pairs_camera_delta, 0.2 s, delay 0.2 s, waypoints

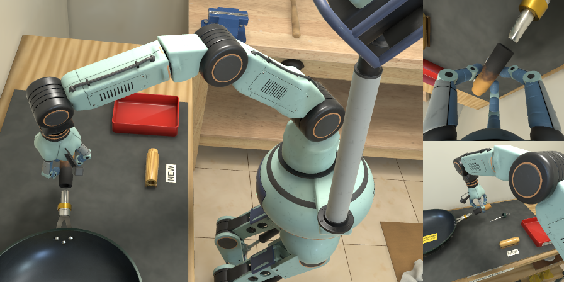R -340 51 1245, -14 49 86, -99 1 -17, 30, tips 0 -30 147, 16 11 144, -15 11 144. Base. Camera 1102, 13 -69 -72

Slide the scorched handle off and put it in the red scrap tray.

position x=+6 y=-19 z=+15 grip=-15 thumb thumb_x=+0 thumb_y=+14 thumb_z=-4 index index_x=+1 index_y=-7 index_z=-1 middle middle_x=+1 middle_y=-11 middle_z=-2 | base forward=+0 left=+0 turn_left=+0.0
